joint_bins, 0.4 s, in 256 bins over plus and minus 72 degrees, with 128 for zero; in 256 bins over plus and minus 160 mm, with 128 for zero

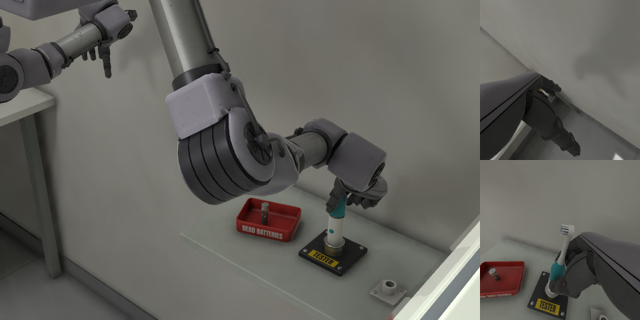R joints -30 41 107 54 -32 12, 336 -380 129, 3 41 -91, 100 -7 0, 33, tips 15 23 124, 23 71 126, 5 71 125, -11 40 66, -27 38 59. L joints -11 -4 111 -38 -80 63, 376 346 196, 4 1 -100, -45 -89 -3, 96, tips 15 12 123, 26 -105 124, 5 -106 125, -16 -106 122, -40 -102 103. Torso joints 691. Base. Camera -555 -872 818, 66 55 -52, 64 -77 1

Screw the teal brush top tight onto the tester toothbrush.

162 128 100 172 65 42 89 128 128 128 128 128 128 128 128 128 128 128 128 128 128 128 128 128 128 128 128 128 255 128 128 128 128 128 128 128 128 128 128 128 128 128 128 128 128 128 128 128
